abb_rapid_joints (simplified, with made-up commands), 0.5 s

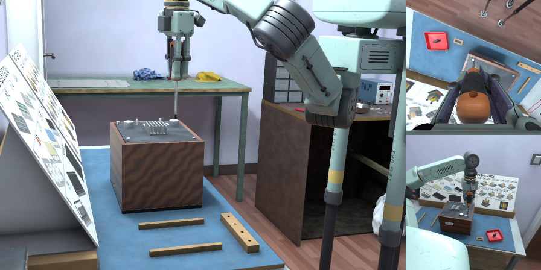R joints -46 120 63 100 54 108 90, 616 -103 305, 0 0 -100, -39 92 1, 28. Torso joints 611. Base. Camera 869 1120 441, -25 -94 -24, -97 25 4
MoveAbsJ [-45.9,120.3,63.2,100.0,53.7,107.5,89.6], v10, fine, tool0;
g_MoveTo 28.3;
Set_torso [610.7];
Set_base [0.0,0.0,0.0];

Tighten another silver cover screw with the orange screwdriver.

MoveAbsJ [-45.8,119.1,63.2,101.0,54.4,107.4,76.3], v20, fine, tool0;
g_MoveTo 0.0;
Set_base [-0.1,0.1,0.0];
